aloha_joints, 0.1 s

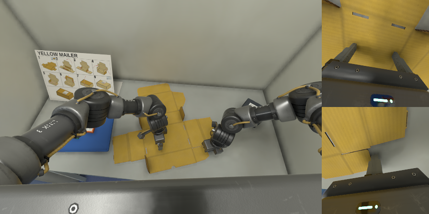R joints 60 33 -123 97 -42 -30 -43, 348 -266 12, 0 -1 -100, 19 -98 1, 0. L joints 57 -5 -110 61 -59 -21 77, 418 4 15, 0 0 -100, 98 19 0, 104. Torso joints 946. Base. Camera 114 -2 827, 53 -2 -85, -3 -100 0
[0.990, -0.079, -1.920, 1.066, -1.036, -0.367, 1.343, 0.94, 1.050, 0.583, -2.141, 1.685, -0.738, -0.520, -0.758, 0.00, 0.946, 0.000, 0.000, 0.000]

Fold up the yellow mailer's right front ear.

[0.971, -0.092, -1.934, 1.017, -1.005, -0.355, 1.311, 0.94, 1.054, 0.582, -2.136, 1.689, -0.741, -0.512, -0.753, 0.00, 0.944, 0.000, 0.000, 0.000]
